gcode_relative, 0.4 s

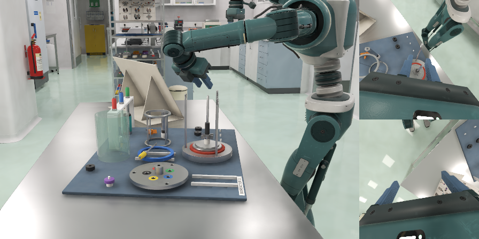R 407 -88 378, 0 0 -100, 0 100 0, 110. L 290 499 254, -12 -74 -67, -99 17 -1, 32. Base. Camera -219 1592 474, 46 -84 -27, -88 -48 0

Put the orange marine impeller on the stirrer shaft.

T2 G91 G1 X74.2 Y-30.6 Z-22.9 A20.5 B-3.3 C-2.3 S32.1
